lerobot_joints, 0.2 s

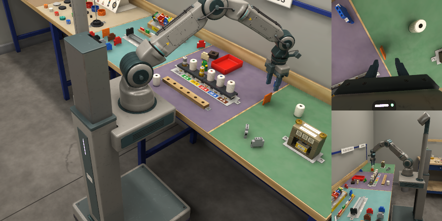R joints 19 47 -15 76 13 58 -17, 606 -290 118, 1 0 -100, -33 -94 0, 47. Torso joints 531. Base. Camera -608 -948 968, 52 59 -62, 77 -64 3
{"j1.pos": 19.1, "j2.pos": 47.2, "j3.pos": -15.0, "j4.pos": 76.0, "j5.pos": 13.3, "j6.pos": 58.2, "j7.pos": -17.3, "grip.pos": 43, "t1.pos": 531.2, "forward.pos": 0.0, "left.pos": 0.0, "turn_left.pos": 0.0}

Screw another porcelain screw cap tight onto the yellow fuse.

{"j1.pos": 26.9, "j2.pos": 54.1, "j3.pos": -10.7, "j4.pos": 61.6, "j5.pos": 9.7, "j6.pos": 64.8, "j7.pos": -35.7, "grip.pos": 43, "t1.pos": 531.1, "forward.pos": 0.0, "left.pos": 0.0, "turn_left.pos": 0.0}
